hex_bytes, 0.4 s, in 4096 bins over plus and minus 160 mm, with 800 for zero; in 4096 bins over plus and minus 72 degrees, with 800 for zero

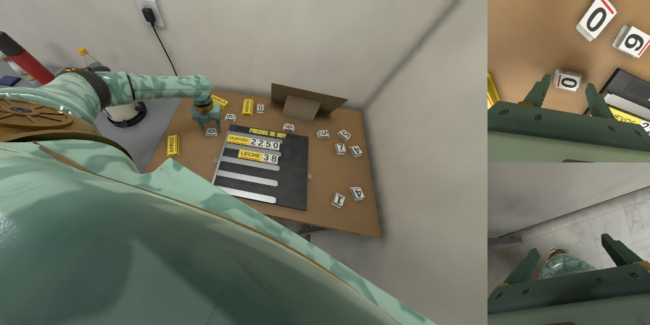R 270 853 -221, 32 92 -24, -31 -13 -94, 110. L -148 578 471, 0 100 0, 100 0 0, 63. Base. Head 32 63. Camera 1415, 0 89 45, 100 0 0

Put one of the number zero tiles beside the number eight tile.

8008008008008008000007CF7E789D8008008006DB800800800800800
